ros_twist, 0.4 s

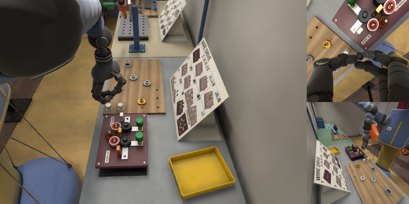R 602 -87 145, -1 -1 -100, -91 -42 1, 2, tips 0 -13 158, 15 22 161, -15 1 156. Base. Camera 590 -725 730, 21 68 -71, 96 -29 1

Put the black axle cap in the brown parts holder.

twist: {linear: {x: 0.065, y: 0.225, z: -0.122}, angular: {x: 0.00, y: -0.01, z: -1.06}}
gripper: {position: 0.000}
thumb: {thumb_x: 0.000, thumb_y: 0.000, thumb_z: 0.000}
index: {index_x: 0.000, index_y: -0.005, index_z: -0.002}
middle: {middle_x: 0.000, middle_y: 0.000, middle_z: 0.000}
cmd_vel: {linear: {x: 0.000, y: 0.000}, angular: {z: 0.000}}
